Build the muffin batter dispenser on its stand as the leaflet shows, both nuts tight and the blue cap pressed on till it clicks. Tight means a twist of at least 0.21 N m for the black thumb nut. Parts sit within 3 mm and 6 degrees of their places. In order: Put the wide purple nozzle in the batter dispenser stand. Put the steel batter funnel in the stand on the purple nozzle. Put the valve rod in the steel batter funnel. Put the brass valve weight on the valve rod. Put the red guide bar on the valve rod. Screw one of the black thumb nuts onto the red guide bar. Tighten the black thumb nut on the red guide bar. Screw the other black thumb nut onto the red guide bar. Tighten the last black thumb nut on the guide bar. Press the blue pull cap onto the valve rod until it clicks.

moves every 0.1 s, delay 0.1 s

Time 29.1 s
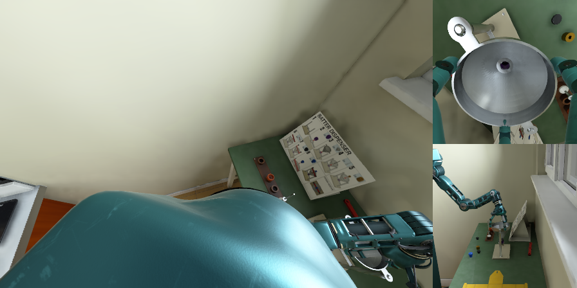C558 R636661242500600501428500570134t500424653i565538653m435538653e561626249

R499504500i477485503m521484503
R499504500i477485503m521484503
R500505500i477485503m521484503
R500505500i477485503m521483503
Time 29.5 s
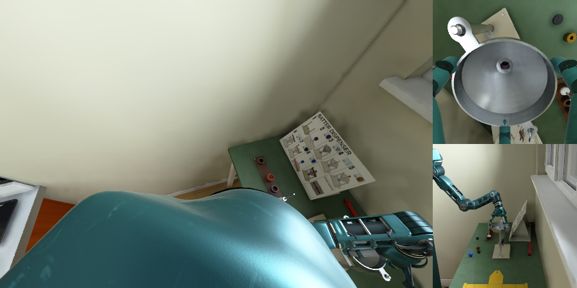C558 R636663242501600501428500570134t500424653i565538653m435538653e560626249

R499504500i477485503m521483503
Ri477485503m521483503
Ri477485503m521483503
R500500500i477485503m521483503
Ri477485503m521483503
R500501500t500511502i483488503m516487503
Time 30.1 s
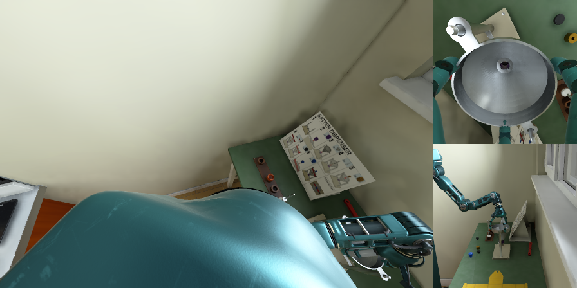C558 R636664242501600500428500570134t500424653i565538653m435538653e560626249

R500500500t500504501i494496502m505496502
Rt500499500i501500500m499500500
R500499500t500499500m499501500
R500498500t500498500i501501500m499501500
R500495500t500498500i502501500m498501500
R500491500t500494500i505503500m496502500
R500484500500500501500i505503500m496502500
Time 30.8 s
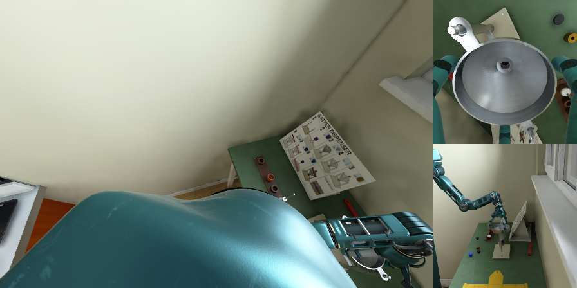C558 R636663242501600501428500570142t500421653i568539652m431540653e561626249

R498479501m497502500
R494480507500499500500
R487484515500497500500
R478487524500495500500
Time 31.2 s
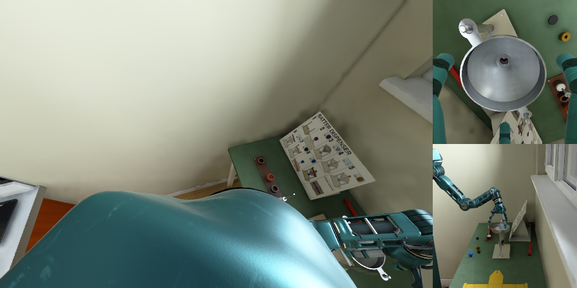C558 R635656243500600501428500569148t500416653i573542652m427542653e562625250

R471487532500493500500
R466490537500491501500
R464492539500490501500
R463495539500489501500
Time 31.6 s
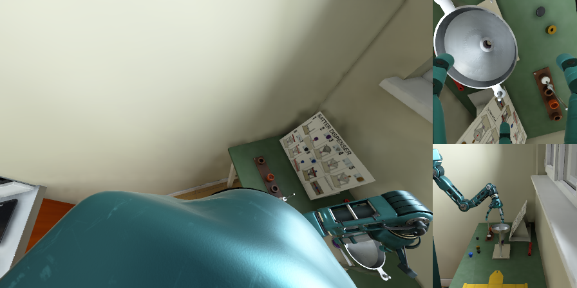C558 R624650255501600501421500562148t500416653i573542652m427542653e556629255

R463498538500488501500
R462502538500487501500
R462506537500487501500
R463512535500489501500
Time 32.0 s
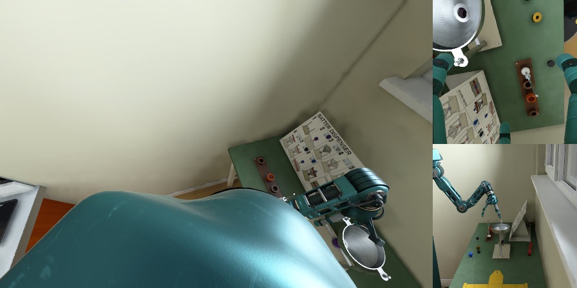C558 R608649272500600500412500547148t500416653i573542652m427542653e545634261

R464517533500492501500
R469521528501494500500
R476522522501496500500
R486519513500497501500
